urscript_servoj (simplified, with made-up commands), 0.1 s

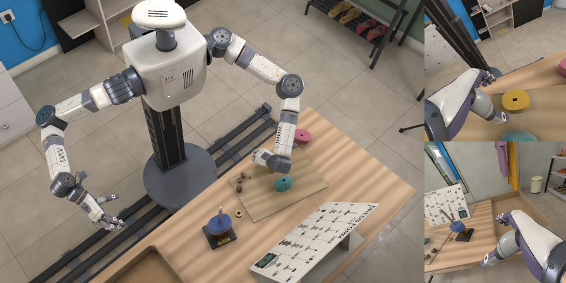R joints -45 48 47 112 106 -52 9, 381 -433 286, 20 74 -64, 97 -26 0, 96, tips 15 -12 123, 21 106 124, 4 106 125, -13 107 122, -28 104 102. L joints 68 33 -101 74 99 -97 -121, 440 253 98, -4 29 -96, 98 19 1, 88, tips 15 5 124, 21 -98 126, 4 -99 125, -12 -99 122, -28 -99 105. Torso joints 760. Base. Camera 1061 -454 1673, -45 29 -84, 55 84 0
right: servoj([-0.7892, 0.8381, 0.8148, 1.9597, 1.8502, -0.9095, 0.1538])
right: rq_move(0)
right: set_thumb([0.015, -0.012, 0.123])
right: set_index([0.021, 0.106, 0.124])
right: set_middle([0.004, 0.106, 0.125])
right: set_ring([-0.013, 0.107, 0.122])
right: set_little([-0.028, 0.104, 0.102])
left: servoj([1.1790, 0.5730, -1.7558, 1.2877, 1.7202, -1.6910, -2.1205])
left: rq_move(21)
left: set_thumb([0.015, 0.005, 0.124])
left: set_index([0.021, -0.098, 0.126])
left: set_middle([0.004, -0.099, 0.125])
left: set_ring([-0.012, -0.099, 0.122])
left: set_little([-0.028, -0.099, 0.105])
set_torso([0.760])
set_base([0.000, 0.000, 0.0000])

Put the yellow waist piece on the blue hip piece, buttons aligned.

left: servoj([1.1871, 0.5527, -1.8018, 1.2871, 1.6423, -1.7292, -2.2096])
left: set_middle([0.004, -0.098, 0.125])
left: set_little([-0.028, -0.099, 0.106])
set_base([0.000, 0.000, -0.0003])
